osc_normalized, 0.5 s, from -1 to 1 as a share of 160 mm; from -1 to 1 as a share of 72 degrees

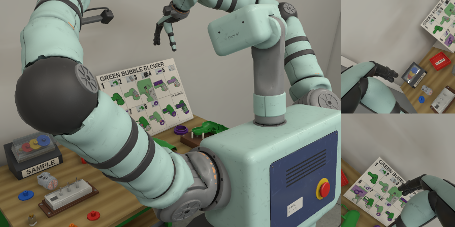R 554 -66 429, 0 0 -100, 100 0 0, 81, tips 13 -10 103, 18 89 104, 3 90 105. L 409 313 450, 1 -1 -100, -100 0 -1, 81, tips 13 10 103, 18 -89 104, 3 -90 105. Base. Camera -298 541 674, 72 -54 -43, -59 -81 2

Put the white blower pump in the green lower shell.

[-0.003, -0.012, 0.001, 0.000, 0.000, 0.000, -1.00, 0.000, 0.000, 0.000, 0.000, 0.000, 0.000, 0.000, 0.000, 0.000, -0.004, -0.012, 0.004, 0.000, 0.000, 0.000, -1.00, 0.000, 0.000, 0.000, 0.000, 0.000, 0.000, 0.000, 0.000, 0.000, 0.093, 0.213, 0.001]
